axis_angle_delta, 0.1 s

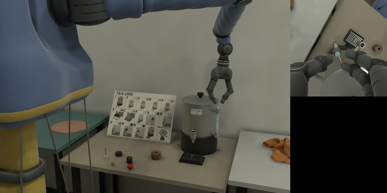R 842 -455 327, -8 6 -100, -59 80 9, 20, tips 0 -23 177, 15 23 178, -15 15 177. Base. Camera -774 -907 779, 85 47 -26, 48 -88 -1

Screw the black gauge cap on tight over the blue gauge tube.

position: -2.5 0.7 2.5; rotation: 0.02 0.01 1.00 3.0; gripper: 4.3; thumb: 0.0 -1.0 0.0; index: 0.0 1.0 0.0; middle: 0.0 1.6 0.1
base: 0.0 0.0 0.0
